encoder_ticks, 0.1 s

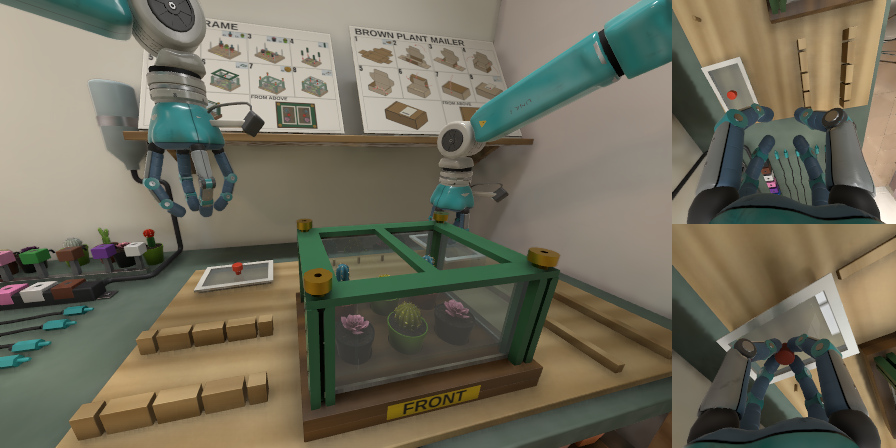R joints 95 53 -117 65 -64 59 98, 589 -382 926, 9 -5 -99, -22 97 -7, 15, tips 0 -13 123, 14 0 123, 0 16 123, -14 0 123. L joints 99 36 -84 77 -76 85 -87, 515 96 1041, 0 0 -100, -84 -54 0, 35, tips 0 24 123, 24 0 123, 0 -24 123, -24 0 123. Torso joints 469. Base. Camera 168 -21 1108, 93 -22 -29, -23 -97 0
3124,2657,717,2788,1320,2717,3164,15,0,-13,123,14,0,123,0,16,123,-14,0,123,3174,2457,1091,2927,1187,3016,1056,35,0,24,123,24,0,123,0,-24,123,-24,0,123,469,0,0,2048

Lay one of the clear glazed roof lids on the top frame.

3211,2713,707,2873,1323,2766,3194,0,0,0,116,-4,0,112,0,-4,112,4,0,112,3174,2458,1091,2927,1187,3015,1056,35,0,24,123,24,0,123,0,-24,123,-24,0,123,469,0,0,2048
